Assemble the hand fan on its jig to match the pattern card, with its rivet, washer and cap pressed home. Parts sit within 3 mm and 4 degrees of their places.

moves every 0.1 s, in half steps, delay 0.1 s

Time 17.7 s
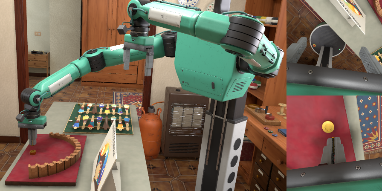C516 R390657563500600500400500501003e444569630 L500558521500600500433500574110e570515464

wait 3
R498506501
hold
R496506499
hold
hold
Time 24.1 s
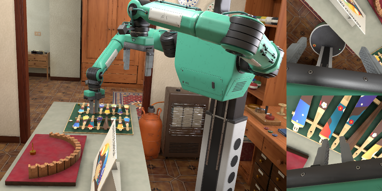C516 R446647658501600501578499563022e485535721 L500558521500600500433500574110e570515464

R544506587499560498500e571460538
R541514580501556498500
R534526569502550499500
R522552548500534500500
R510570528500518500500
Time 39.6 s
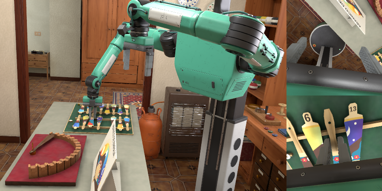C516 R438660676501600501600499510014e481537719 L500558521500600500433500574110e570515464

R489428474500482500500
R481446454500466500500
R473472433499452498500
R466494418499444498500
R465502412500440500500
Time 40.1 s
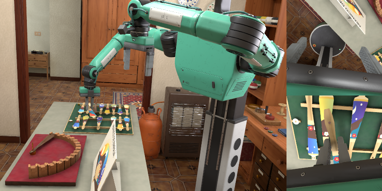C516 R433647661501600501590499544014e479538718 L500558521500600500433500574110e570515464

R467502414498440501500
R467502412498438501500
R465504414499438502500
R464504410499438502500
R465504412500440500500
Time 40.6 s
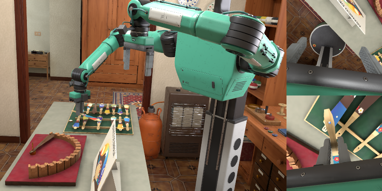C516 R424647637500600500550500587014e466547705 L500558521500600500433500574110e570515464

R467502412500438500500
R467502412499438502500
R464504410499438502500e456516433
R465504414500440500500e460516432
R465502412500438500500e463520429
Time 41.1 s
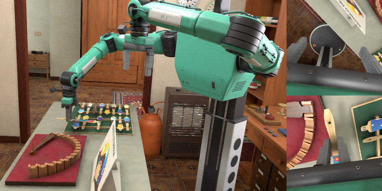C516 R415647612500600500492500600014e453554687 L500558521500600500433500574110e570515464

R467504412499438502500e467518428
R465502412499438502500e468512424
R465504412498438501500
R465504412499438502500
R467502412501440502500
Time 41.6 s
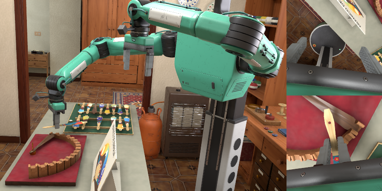C516 R406647587500600499437500577014e445559665 L500558521500600500433500574110e570515464

R467502414501440502500 L496502501
R466504418499442502500
R472510431499452502500
R479516450499464502500
R485524471500478500500
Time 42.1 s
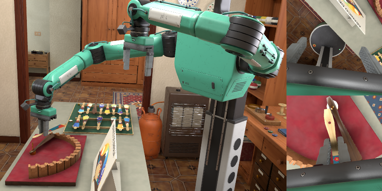C516 R399648567499600499408500538014e442563643 L500558520500600500433500574110e570515464

R490528488500490500500
R495522497
hold
hold
hold
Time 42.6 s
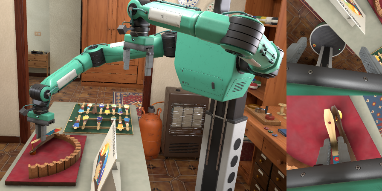C516 R398652565499600499406499534014e442565640 L500558521500600500433500574110e570515465

hold
hold
hold
R498504501
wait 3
R488506503
R481508507
R483508507
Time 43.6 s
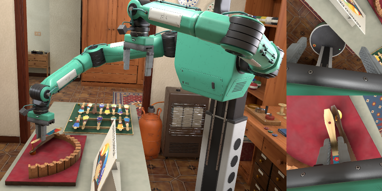C516 R397652566499600499406500534014e442566640 L500558521500600500433500574110e570515464

R488506503
R494508500
R496510499
R496514501
R496514501
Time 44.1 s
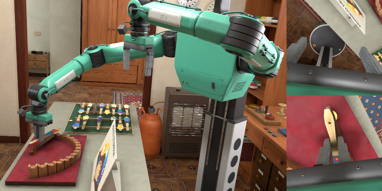C516 R396654566499600499406500534014e443566639 L500558521500600500433500574110e570515464

R496510501
hold
hold
R496516501
R496530501
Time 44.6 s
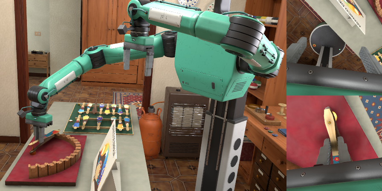C516 R395655566499600499406499534014e443567639 L500558521500600500433500574110e570515464

R498534501
R498532501
R498522501
R499510502502500499510
R497504503502500499508
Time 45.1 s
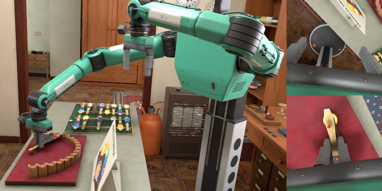C516 R396661566499600499406500534014e444570637 L500558521500600500433500574110e570515465

hold
hold
R496502499
R498492499
R498474499
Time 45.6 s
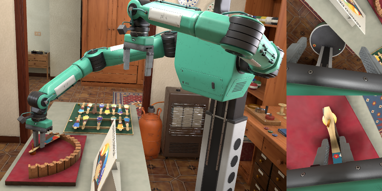C516 R396660567499600500406499534022e443570637 L500558521500600500433500574110e570515465

R497452503
R498438509
R505452532499496498500
R510476557499494498500
R515494589499492498500e507474590
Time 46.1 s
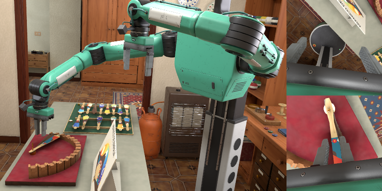C516 R397647574499600500405499532022e442562649 L500558521500600500433500574110e570515465

R518502609500490500500e512472601
R521504619500490500500
R523506618501490498500
R522504621501490498500
R521504619500490500500
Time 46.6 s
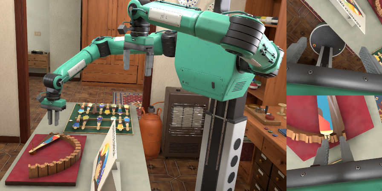C516 R404647605500600500403500523022e449556677 L500558521500600500433500574110e570515464

R520504621500488500500
R521506619501488498500
R522504621501490498500
R521504619500490500500
R521504619500490500500
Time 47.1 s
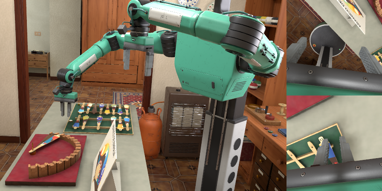C516 R410647639499600500401499512022e463549701 L500558521500600500433500574110e570515464

R522504621501490498500
R519504619501490498500
R520506621502490499500
R521506619500490500500e561468553
R522504621500490500500
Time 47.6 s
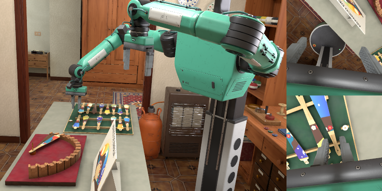C516 R417647673500600501400500502022e478540717 L500558521500600500433500574110e570515464

R521504619500490500500
R522506621502490499500
R518512613502490499500
R516524601502490499500
R511548574e510504507
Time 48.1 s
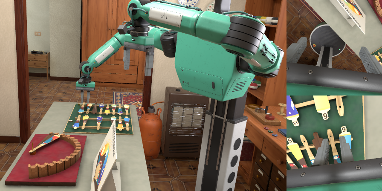C516 R424649704500600501400500492022e488534723 L500558521500600500433500574110e570515464

R504566543500496500500
R499560517
R500542506
R498522501
hold
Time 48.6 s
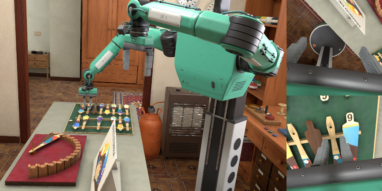C516 R425661710500600501400500491022e484538721 L500558521500600500433500574110e570515464

hold
hold
R498512513
R499522525
R498530523
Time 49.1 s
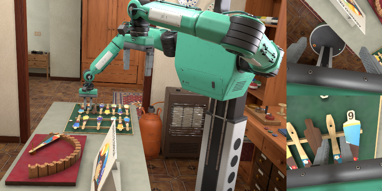C516 R425663713500600501400500491022e483538720 L500558521500600500433500574110e570515464

R498532513
R497522505
R496508501500502500477
R498504501
hold
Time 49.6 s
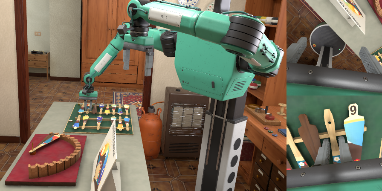C516 R425667714500600501400500491014e480540718 L500558521500600500433500574110e570515464

hold
R496502501
R496490501
R498474501
R497448497
R495428489
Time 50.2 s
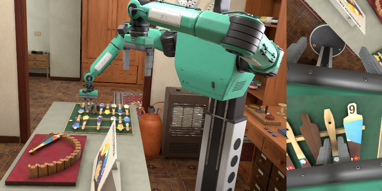C516 R425662714500600501400500491014e485537721 L500558521500600500433500574110e570515464

R492430465499504498500e544474525
R488444435499508498500e527488515
R480470408499510498500
R477494390499512498500
R477504382499514498500
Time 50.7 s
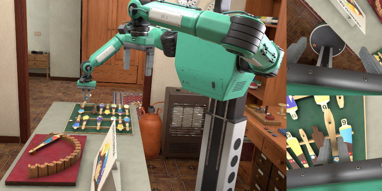C516 R422647697500600501400500498014e486535722 L500558521500600500433500574110e570515464

R476504380498514501500
R479504381498514501500
R479504383500514500500
R479504381500514500500
R477504382498512501500
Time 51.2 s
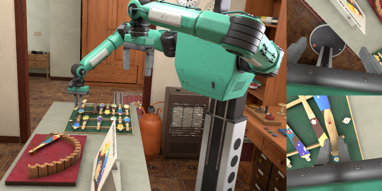C516 R417647664500600501401500512014e473542712 L500558521500600500433500574110e570515464

R477502382498512501500
R477502384500514500500
R477504384499514498500
R477504382500514500500e449524431
R477504382500514500500e449518423
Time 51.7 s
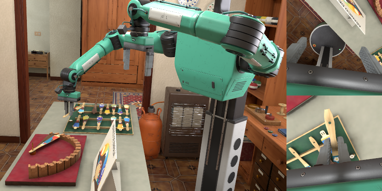C516 R411647631500600500403500525014e458552695 L500558521500600500433500574110e570515464

R475502382498514501500e455522421
R477504384498514501500e461526420
R479504381500512500500e462522411
R477502382500512500500
R477502382498514501500
